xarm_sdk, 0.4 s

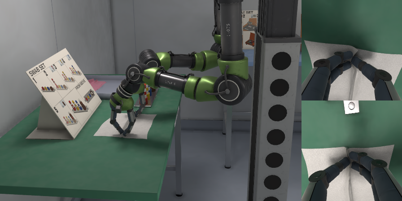R 422 -88 18, -1 0 -100, -100 5 1, 0, tips 0 -11 146, 12 3 147, -12 4 147. L 436 108 18, 0 0 -100, 100 -5 0, 0, tips 0 8 146, 12 -6 147, -12 -6 147. Base. Camera 144 1398 595, 13 -93 -33, -99 -13 -4
right.set_servo_cartesian([422.4, -87.7, 17.8, 179.4, 0.2, -92.9])
right.set_gripper_position(0)
right.move_thumb(0.0, -11.4, 145.8)
right.move_index(11.5, 3.1, 147.1)
right.move_middle(-11.5, 4.3, 147.2)
left.set_servo_cartesian([436.1, 108.0, 18.3, -179.9, -0.3, 87.3])
left.set_gripper_position(0)
left.move_thumb(0.0, 7.5, 146.1)
left.move_index(11.5, -6.4, 147.1)
left.move_middle(-11.5, -6.3, 147.0)
base.move(0.0, 0.0, 0.0)

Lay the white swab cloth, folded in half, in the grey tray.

right.set_servo_cartesian([422.6, -88.2, 28.7, 179.5, 0.2, -92.8])
right.move_thumb(0.0, 2.8, 138.9)
right.move_index(11.5, -8.0, 141.2)
right.move_middle(-11.5, -6.7, 141.3)
left.set_servo_cartesian([435.5, 108.4, 29.0, -179.8, -0.3, 87.3])
left.set_gripper_position(4)
left.move_thumb(0.0, -7.7, 138.6)
left.move_index(11.5, 6.0, 142.0)
left.move_middle(-11.5, 5.4, 142.3)
